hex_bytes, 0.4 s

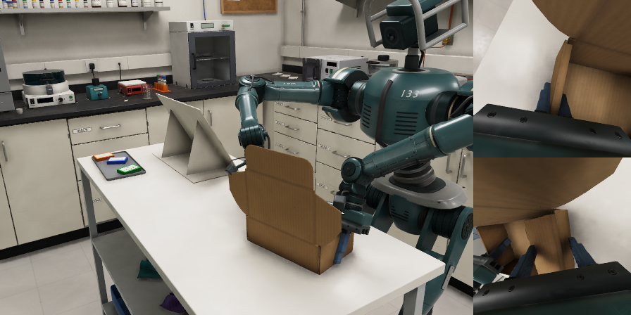R 72 492 987, 19 91 -37, -67 39 63, 64. L 215 537 843, -29 92 -28, -70 0 72, 9. Base. Camera 555, -1 32 95, 100 3 0

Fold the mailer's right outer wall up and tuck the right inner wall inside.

7BE8A58CA60C9C6769AFA800800800800800800FC5800800800
